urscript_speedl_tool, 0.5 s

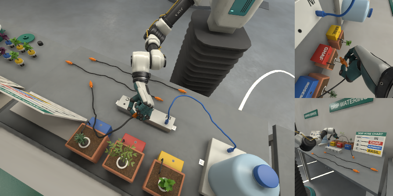R -7 514 242, -52 56 -64, 77 -1 -63, 3, tips 18 34 106, 19 59 108, 6 45 63, -10 44 56, -22 42 51. Base. Camera 681, 7 83 55, 100 -9 0

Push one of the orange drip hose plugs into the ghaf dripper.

speedl(in_tool([0.131, -0.069, -0.102, 0.45, 0.74, 0.51]), a=5)
rq_move(255)
set_thumb([0.004, 0.011, -0.007])
set_index([0.002, -0.008, -0.006])
set_middle([0.000, 0.000, 0.000])
set_ring([0.000, 0.000, 0.000])
set_little([0.000, 0.000, 0.000])
set_base([0.000, 0.000, 0.000])
